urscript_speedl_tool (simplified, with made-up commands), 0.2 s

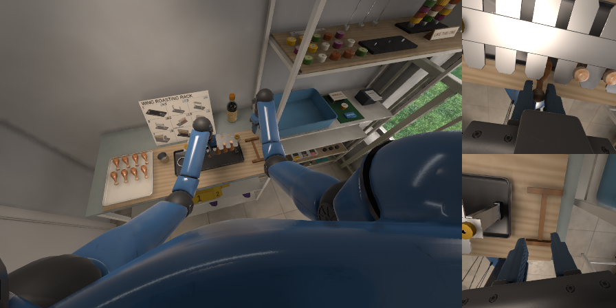R 150 691 560, 0 100 0, 87 0 50, 36. L -120 720 422, 0 100 0, 97 0 25, 21. Base. Head -14 60. Camera 904, 0 87 50, 100 0 0

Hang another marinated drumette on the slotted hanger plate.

right: speedl(in_tool([0.000, 0.000, 0.000, 0.00, 0.00, 0.00]), a=5)
right: rq_move(157)
left: speedl(in_tool([0.013, 0.040, -0.006, 0.01, -0.01, 0.02]), a=5)
left: rq_move(200)
set_base([0.000, 0.000, 0.00])
set_head([0.00, 0.00])
